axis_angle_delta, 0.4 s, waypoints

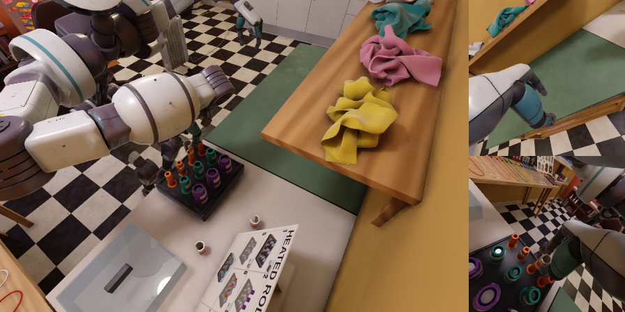R 543 -120 152, -1 0 -100, -95 -32 1, 12, tips 22 34 153, 24 78 155, 9 55 80. L 490 447 240, 0 0 -100, -100 0 0, 34, tips 21 -21 153, 21 -95 155, 9 -54 93. Base. Camera 960 -480 722, -33 53 -78, 87 50 -3

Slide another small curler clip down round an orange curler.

right position: 0.0 -0.1 -1.8; rotation: 0.92 -0.38 0.10 0.1; gripper: 0.0; thumb: 0.1 1.2 -0.3; index: 0.2 -1.2 -0.3; middle: 0.0 0.0 0.0
left position: 0.0 0.0 0.0; gripper: 3.3; thumb: 0.0 0.0 0.0; index: 0.0 -0.1 0.0; middle: 0.0 0.0 0.0
base: 0.0 0.0 0.0
